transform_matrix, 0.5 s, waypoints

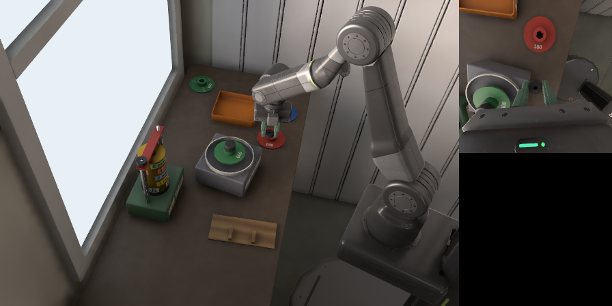R 512 -108 142, 0 -1 -100, -88 -47 0, 28. Camera 124 905 1250, 31 -59 -75, -87 -50 3
matrix: 0.473 -0.881 0.004 0.512 -0.881 -0.473 -0.006 -0.108 0.007 0.000 -1.000 0.142; gripper: 0.028

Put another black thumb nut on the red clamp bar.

matrix: 0.878 -0.478 0.004 0.597 -0.478 -0.878 -0.002 -0.020 0.005 0.000 -1.000 0.219; gripper: 0.016
